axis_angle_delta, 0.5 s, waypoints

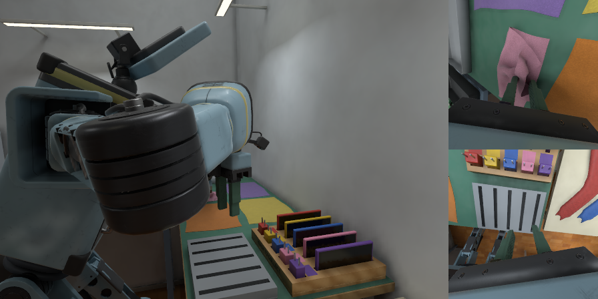R 349 -270 982, 0 0 -100, 36 -93 0, 37. L 359 298 831, -1 56 -83, 1 -83 -56, 24. Base. Camera 242 -774 1176, 20 97 -13, 98 -20 -3

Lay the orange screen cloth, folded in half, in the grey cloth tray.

right position: 0.0 0.0 0.0
left position: 0.0 -1.2 2.9; rotation: -1.00 -0.02 -0.01 7.5; gripper: 3.2
base: 0.0 0.0 0.0
